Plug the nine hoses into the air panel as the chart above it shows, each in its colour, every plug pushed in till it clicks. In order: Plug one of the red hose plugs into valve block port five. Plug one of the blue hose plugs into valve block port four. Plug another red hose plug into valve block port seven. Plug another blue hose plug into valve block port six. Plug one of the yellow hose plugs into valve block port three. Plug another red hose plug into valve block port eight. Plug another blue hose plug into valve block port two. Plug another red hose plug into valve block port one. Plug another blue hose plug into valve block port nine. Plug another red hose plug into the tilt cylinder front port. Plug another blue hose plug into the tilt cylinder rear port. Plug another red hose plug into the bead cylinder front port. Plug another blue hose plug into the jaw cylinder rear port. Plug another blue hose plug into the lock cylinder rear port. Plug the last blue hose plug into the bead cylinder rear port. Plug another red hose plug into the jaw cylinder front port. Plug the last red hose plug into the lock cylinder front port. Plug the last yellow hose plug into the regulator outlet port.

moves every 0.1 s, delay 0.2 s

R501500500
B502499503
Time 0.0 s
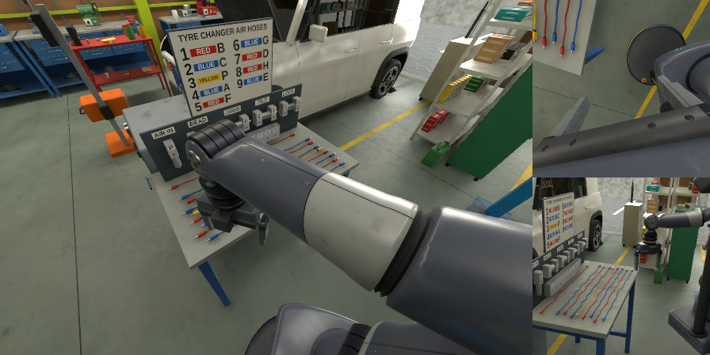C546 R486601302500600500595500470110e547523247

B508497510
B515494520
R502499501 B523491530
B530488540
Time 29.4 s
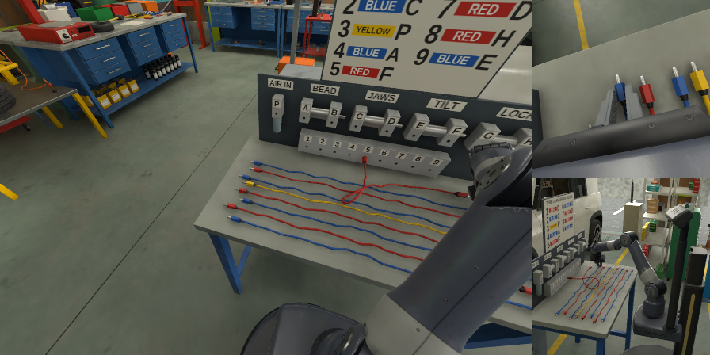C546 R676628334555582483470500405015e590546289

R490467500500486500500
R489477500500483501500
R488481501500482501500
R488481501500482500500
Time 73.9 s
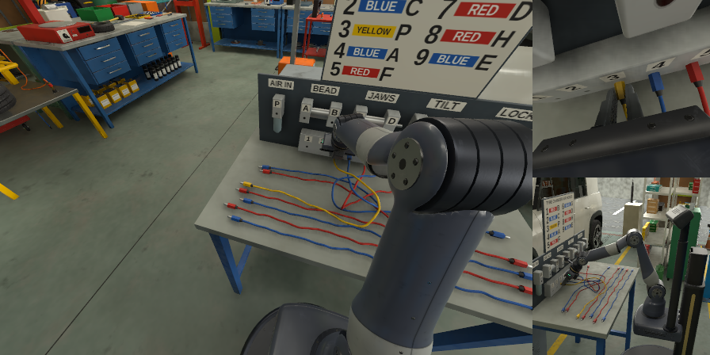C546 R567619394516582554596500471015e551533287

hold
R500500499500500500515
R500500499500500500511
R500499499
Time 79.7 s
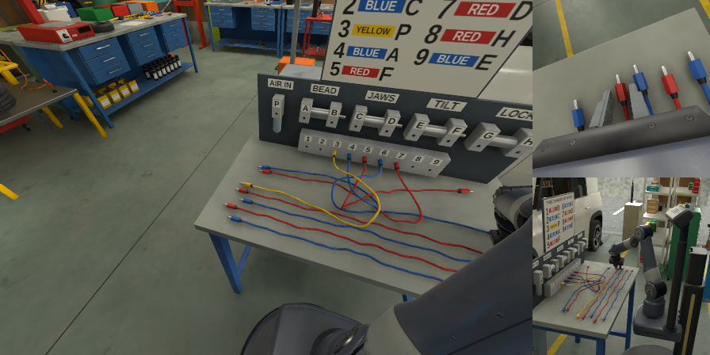C546 R664629297553582480464500407026e578532268

hold
hold
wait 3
R499491499
R499481500
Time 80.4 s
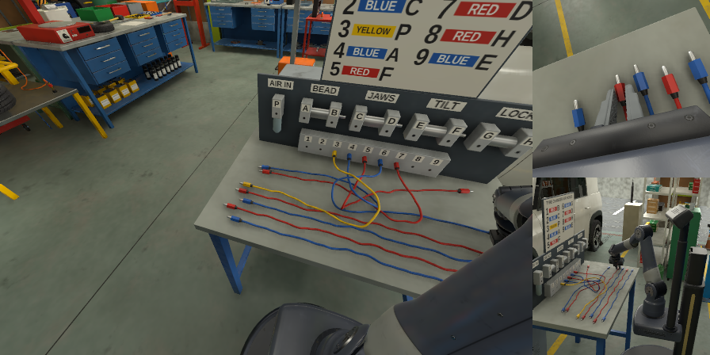C546 R664629297553582480464500407015e578532269

R498470502500495500500
R496465505500490500500
R495470507500486500500
R495480510500483500500
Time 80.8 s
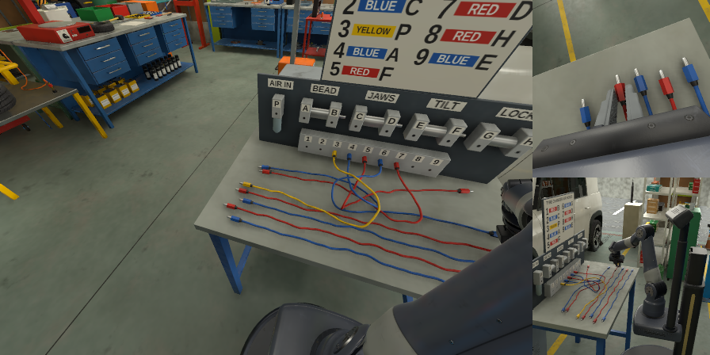C546 R664624297553582480465500406015e574530266

R495485510500481500500
R494485510500481500500
R494485510500481500500
R494486510500481500500
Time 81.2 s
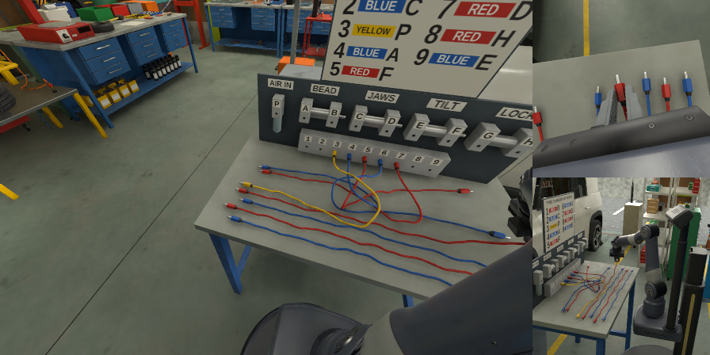C546 R662612301557582493487500401015e567527260

R494486510500481501500
R494486510500481501500
R494485511500481500500
R494485511500481500500
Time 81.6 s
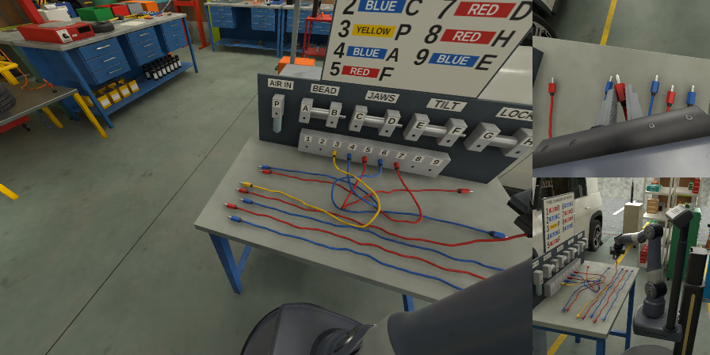C546 R659606306557582509516500401015e562525256

R494485510500481500500
R494486510500481500500
R494486511500480500500
R493486512500480501500
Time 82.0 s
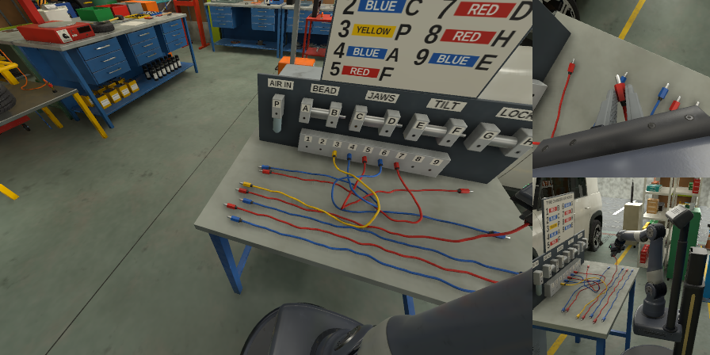C546 R657600310552582524543500410015e559524253

R491488514500481501500
R488491518501481500500
R484496525501481500500
R479501532500482500500
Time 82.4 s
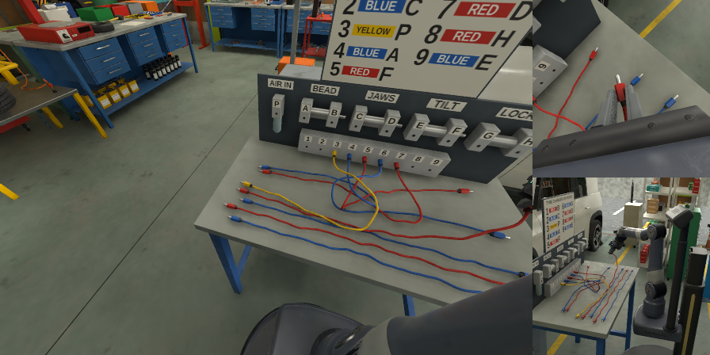C546 R654594315542582538567500426015e559524253

R475508539500484500500
R472513543500486500500
R470517544500489500500
R471519543501491500500
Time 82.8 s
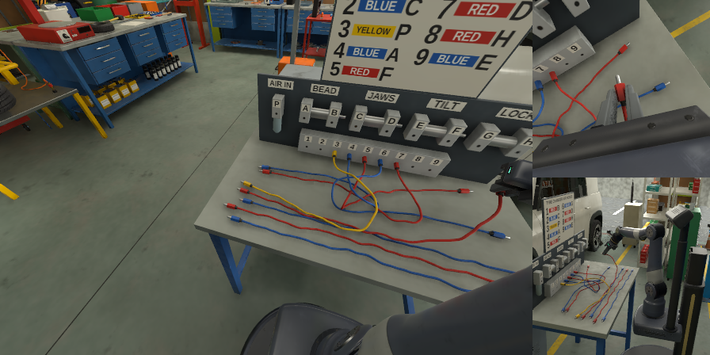C546 R645593330529582549586500449015e560525255

R473522542501493500500
R476523540500494501500
R482524535500495501500
R488526532501496500500
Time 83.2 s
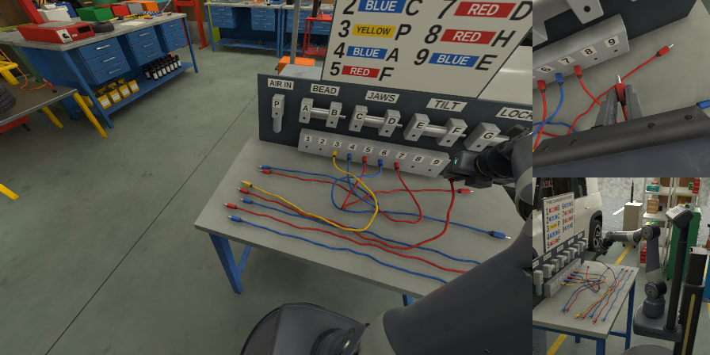C546 R632602349522582553592500462015e563526262

R495527527501497500500
R499526522
R502521515
R502514509
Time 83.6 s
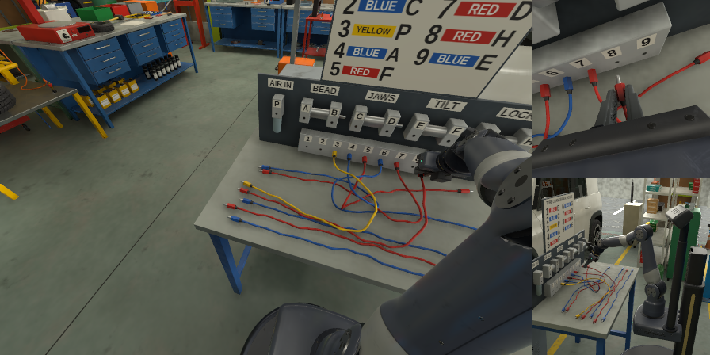C546 R627613363518582554595500468015e568530272

R501507504
hold
R500499499
hold
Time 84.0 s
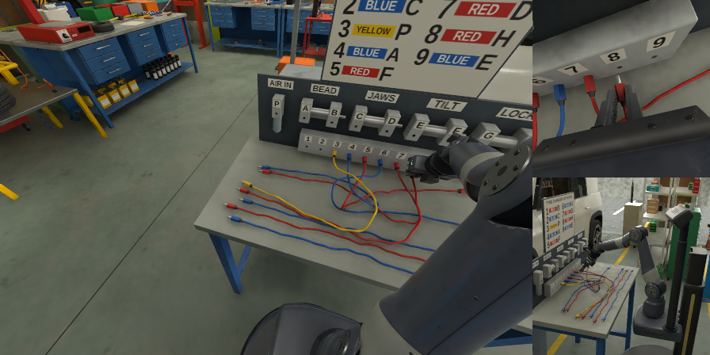C546 R627620368518582554595500468015e572532277

hold
hold
R500499499
hold
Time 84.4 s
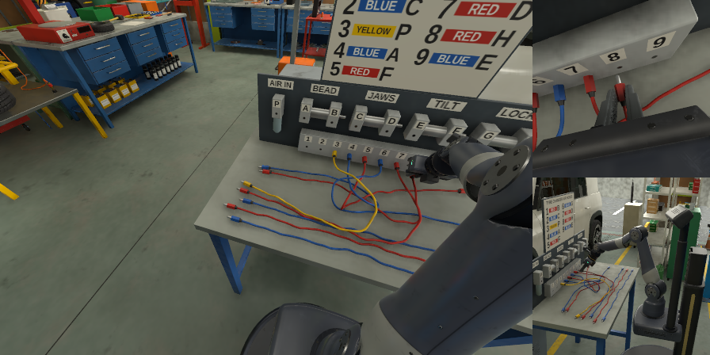C546 R627620368518582554595500468015e572532277

hold
R500499499
hold
hold
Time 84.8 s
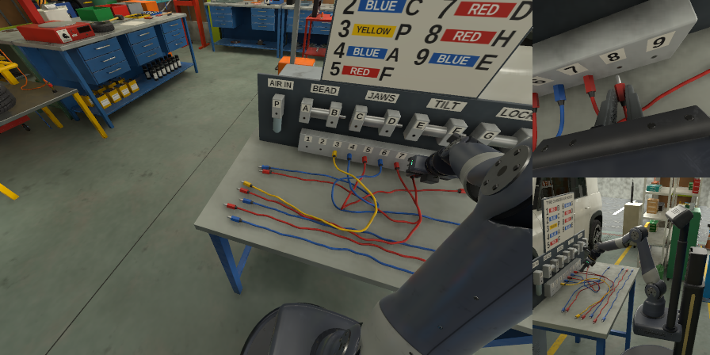C546 R628620368518582554595500468015e572532277

R503499500
R507498501500499500500
R507497502
R504498504
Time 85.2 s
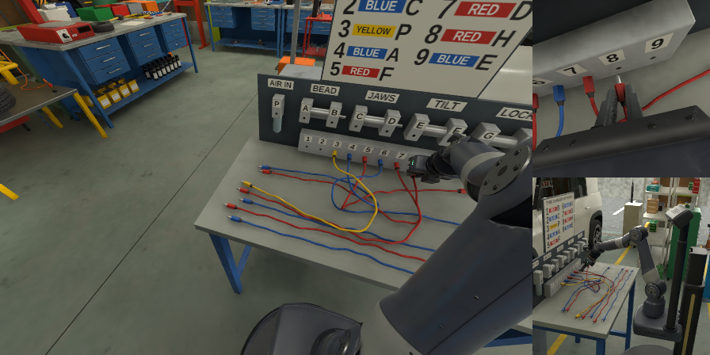C546 R628620368518582554595500468015e572532277

R503499506
R502500507
R502500508
R504500509
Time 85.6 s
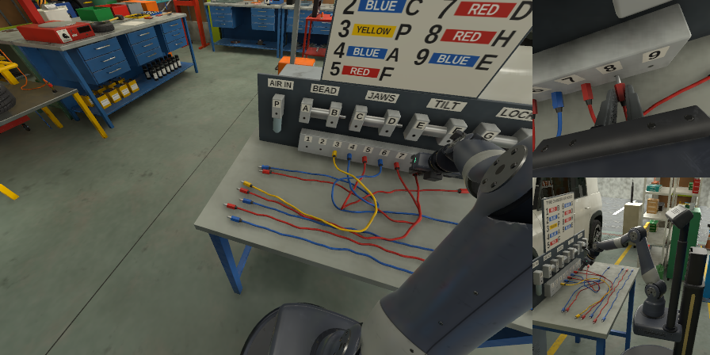C546 R630620370517582554595500469015e573534279

R504500510
R504500510
R504500509501500499500
hold
